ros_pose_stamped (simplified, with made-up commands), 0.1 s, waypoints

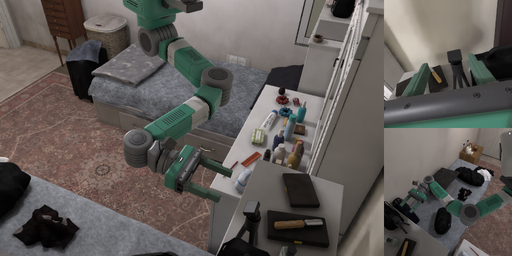R 647 -235 1386, 87 47 -11, 48 -88 0, 70. Base. Camera 982 -572 1945, -62 46 -64, 60 80 1
pose: {position: {x: 0.6468, y: -0.2348, z: 1.3856}, orientation: {x: -0.721, y: -0.182, z: -0.648, w: 0.165}}
gripper: {position: 0.0700}
base: {forward: 0.0000, left: 0.0000, turn_left: 0.000}

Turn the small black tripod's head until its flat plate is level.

pose: {position: {x: 0.6564, y: -0.2320, z: 1.3786}, orientation: {x: -0.721, y: -0.182, z: -0.648, w: 0.165}}
base: {forward: -0.0002, left: -0.0002, turn_left: -0.001}
